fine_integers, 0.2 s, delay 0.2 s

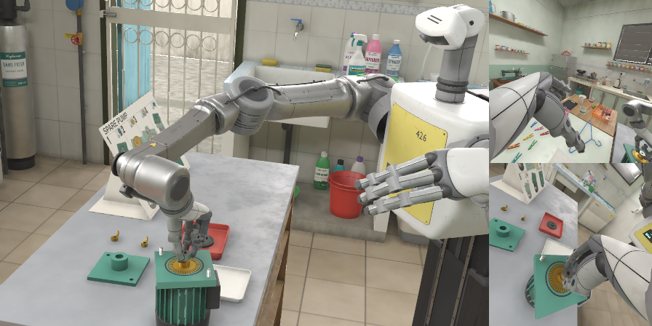R 628 11 179, 0 0 -100, -69 -73 0, 17, tips 16 33 134, 26 67 136, 6 65 135, -11 47 60. L 434 415 489, 53 -57 -62, -84 -43 -32, 104, tips 9 10 133, 25 -112 135, 7 -113 135, -11 -113 131. Base. Camera 855 1054 818, -29 -88 -38, -96 29 6
62831,1113,17885,-29196,11572,-14,1669,1576,3331,13362,2599,6740,13551,613,6501,13515,-1078,4702,6014,43390,41498,48928,21747,-15755,12676,10370,877,988,13310,2492,-11248,13484,650,-11252,13532,-1138,-11321,13130,0,0,0

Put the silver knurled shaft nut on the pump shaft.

63001,1129,17786,-21811,22606,-46,154,1472,4908,12868,2407,5730,13237,614,5997,13314,-1076,4635,6026,43392,41520,48915,21732,-15752,12689,10370,877,986,13311,2492,-11248,13484,650,-11251,13532,-1138,-11321,13130,6,-6,-1
